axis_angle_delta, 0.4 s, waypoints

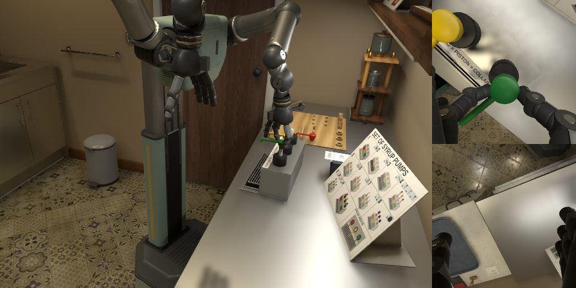R 449 -501 1320, 0 0 -100, 0 100 0, 126, tips 0 -75 145, 23 74 147, 0 74 147, -23 74 147. L 524 -60 1078, 7 11 -99, 83 -56 -1, 26, tips 0 23 144, 23 -86 142, 0 -21 146, -23 -79 145. Base. Camera 974 -1141 1626, -51 74 -44, 82 58 3

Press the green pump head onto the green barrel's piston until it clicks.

right position: 0.0 0.0 0.0
left position: -0.1 -0.1 -1.1; gripper: 1.1; thumb: 0.0 -2.0 -0.8; index: 0.0 -0.1 0.0; middle: 0.0 3.0 -1.3; ring: 0.0 0.0 0.0
base: 0.0 0.0 0.0
